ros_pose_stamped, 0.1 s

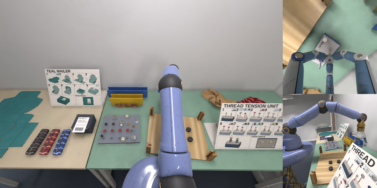R 600 -271 98, -1 1 -100, 97 -24 -1, 20, tips 0 -19 132, 16 8 132, -15 8 132. Base. Camera 19 126 789, 69 -22 -69, -31 -95 0
pose: {position: {x: 0.5996, y: -0.2705, z: 0.0981}, orientation: {x: -0.787, y: -0.617, z: -0.001, w: 0.008}}
gripper: {position: 0.0198}
thumb: {thumb_x: 0.0000, thumb_y: -0.0191, thumb_z: 0.1321}
index: {index_x: 0.0156, index_y: 0.0080, index_z: 0.1323}
middle: {middle_x: -0.0151, middle_y: 0.0081, middle_z: 0.1321}
base: {forward: 0.0000, left: 0.0000, turn_left: 0.000}

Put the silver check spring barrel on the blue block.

pose: {position: {x: 0.6001, y: -0.2728, z: 0.0932}, orientation: {x: -0.787, y: -0.617, z: -0.001, w: 0.007}}
gripper: {position: 0.0050}
thumb: {thumb_x: 0.0000, thumb_y: -0.0169, thumb_z: 0.1308}
index: {index_x: 0.0132, index_y: 0.0063, index_z: 0.1310}
middle: {middle_x: -0.0122, middle_y: 0.0070, middle_z: 0.1307}
